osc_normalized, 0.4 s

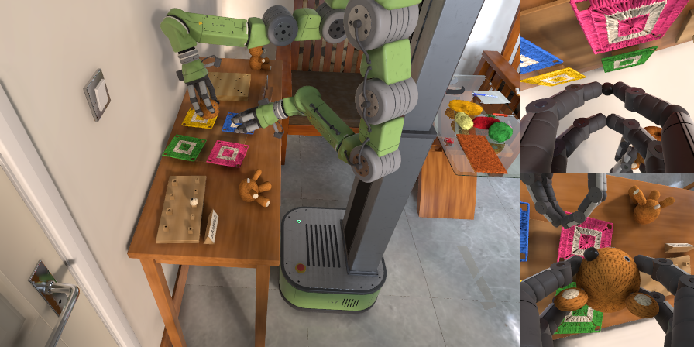R 499 21 983, -33 32 -89, 1 94 34, 47, tips 19 -30 146, 18 33 146, -18 32 145, -18 -30 145. L 413 -13 900, 87 -12 -47, 26 94 24, 9, tips 19 12 146, 18 -12 146, -18 -7 144, -18 6 144. Base. Camera 301 984 1643, 2 -72 -70, -100 -5 2

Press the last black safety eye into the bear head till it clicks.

[0.000, 0.000, 0.000, 0.000, 0.000, 0.000, 0.48, 0.000, 0.000, 0.000, 0.000, 0.000, 0.000, 0.000, 0.000, 0.000, 0.000, 0.000, 0.000, 0.013, 0.060, 0.176, 0.317, -0.025, -0.302, 1.00, 0.000, 0.000, 0.000, 0.000, 0.000, 0.000, 0.000, 0.000, 0.000, 0.000, 0.000, 0.000, 0.000, 0.000, 0.000]
